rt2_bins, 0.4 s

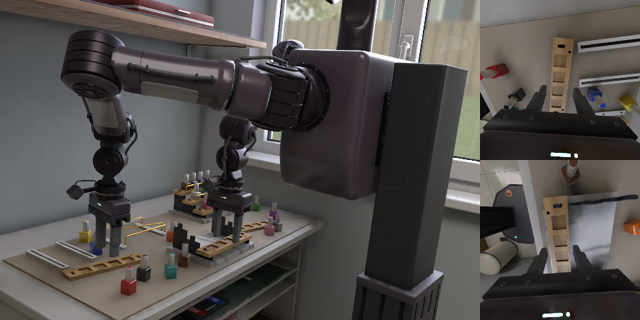R 353 7 60, -1 0 -100, 99 14 -1, 51. L 464 293 57, 0 0 -100, 100 -7 0, 52. Base. Camera -401 857 470, 64 -75 -18, -74 -66 9

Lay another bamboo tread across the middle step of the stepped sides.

0 136 109 158 128 128 122 123 128 128 128 128 128 128 133 128 128 128
